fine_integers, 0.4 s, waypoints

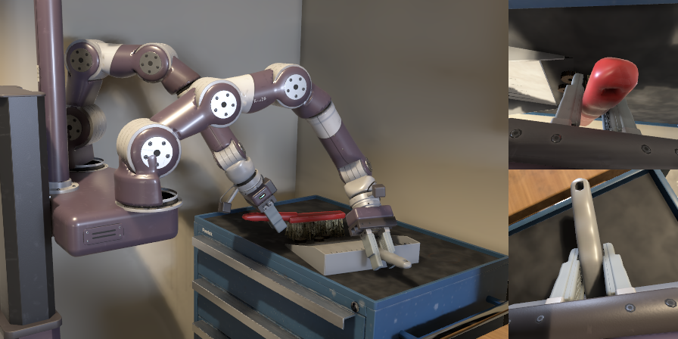R 503 -409 991, -16 -61 -78, -97 25 1, 26. L 453 -103 1004, 56 -14 -82, 25 97 0, 26. Camera -420 -1194 1435, 58 79 -21, 81 -59 2
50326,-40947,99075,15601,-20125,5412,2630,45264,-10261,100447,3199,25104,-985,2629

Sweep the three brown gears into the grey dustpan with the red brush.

50299,-40931,99119,15588,-20088,5360,12,44855,-11820,102341,3229,25048,-1040,0
